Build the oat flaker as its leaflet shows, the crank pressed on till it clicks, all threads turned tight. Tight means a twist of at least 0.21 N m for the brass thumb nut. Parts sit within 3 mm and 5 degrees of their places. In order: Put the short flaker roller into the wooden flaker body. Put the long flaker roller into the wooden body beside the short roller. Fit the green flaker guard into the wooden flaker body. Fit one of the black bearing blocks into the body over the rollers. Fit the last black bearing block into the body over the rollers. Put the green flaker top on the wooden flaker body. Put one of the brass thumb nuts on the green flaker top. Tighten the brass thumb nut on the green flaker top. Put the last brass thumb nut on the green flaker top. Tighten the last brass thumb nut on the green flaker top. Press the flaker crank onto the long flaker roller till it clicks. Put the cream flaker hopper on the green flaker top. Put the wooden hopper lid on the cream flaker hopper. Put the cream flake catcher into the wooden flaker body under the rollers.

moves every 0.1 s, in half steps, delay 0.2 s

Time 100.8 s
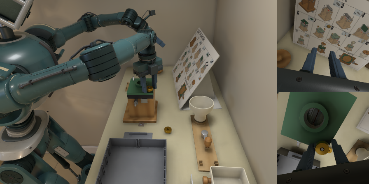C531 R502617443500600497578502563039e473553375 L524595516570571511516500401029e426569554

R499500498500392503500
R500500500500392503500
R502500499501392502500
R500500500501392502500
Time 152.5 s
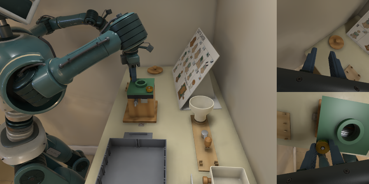C531 R485618469499600499509499400029e490539397 L468598559560570539554500416029e364569560

R499500506500608503500
R499500506500610503500
R498500504500602503500
R498500504498564501500
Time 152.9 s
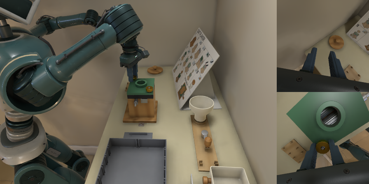C531 R485618469499600499435499424029e487534399 L468598559560570539554500416029e364569560

hold
R498500504501504502500
hold
hold
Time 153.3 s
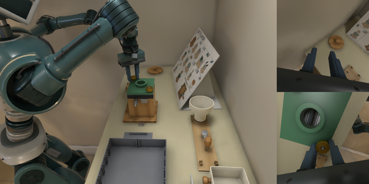C531 R485618469500600499411499455029e486532400 L468598559560570539554500416029e364569560

R498500504501498502511
hold
hold
hold
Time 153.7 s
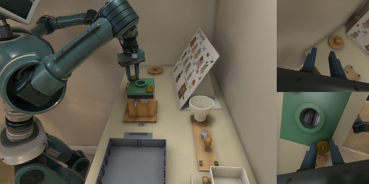C531 R485618469500600499411499455029e486532400 L468598559560570539554500416029e364569560

R500500500500492500500
R500500500500456500500
R500500500502416499500
R502500499502396499500
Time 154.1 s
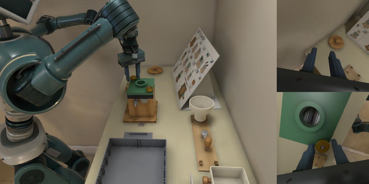C531 R485618469499600500412499453040e486532400 L468598559560570539554500416029e364569560

R502500499500390497500e511520492
R502500499500390497500
R500500500502390499500
R500500500502392499500
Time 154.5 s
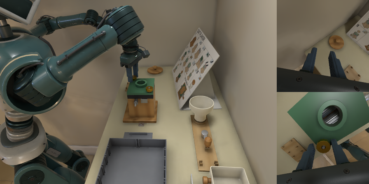C531 R485618469499600499472499404040e489538398 L468598559560570538554500416029e364569560

R502500499502392499500
R502500499502390499500e508516494
R500500500503390498500
R500500500503390498500
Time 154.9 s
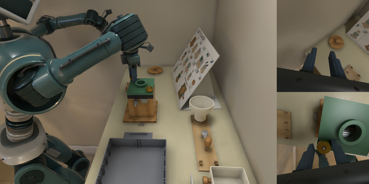C531 R485618469499600499549500413040e492543396 L468598560560570538554500416029e364569560

R499500498502390499500
R500500500500392497500
R500500500500390497500e504514499
R500500500502390499500
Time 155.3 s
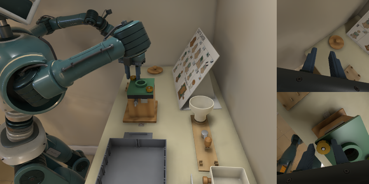C531 R485618469499600500594501465040e493546395 L468598559560570538554500416029e364569560

R500500500502390499500
R502502499502390499500e504512499
R500502500502390499500
R500500500502392499500
